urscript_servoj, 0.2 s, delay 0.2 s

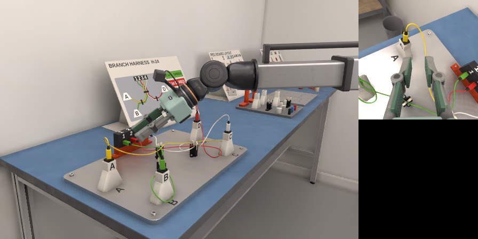R joints -34 87 184 188 20 -36 139, 861 602 139, 54 60 -59, 82 -53 21, 22. Torso joints 679. Base. Camera 391 1113 383, 54 -79 -29, -82 -57 2
servoj([-0.5926, 1.5157, 0.184, 0.188, 0.3541, -0.6204, 2.4343])
rq_move(197)
set_torso([0.679])
set_base([0.000, 0.000, 0.0000])

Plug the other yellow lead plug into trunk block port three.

servoj([-0.5310, 1.5997, 0.167, 0.171, 0.0173, -0.9581, 2.2467])
rq_move(185)
set_base([0.000, 0.000, -0.0003])
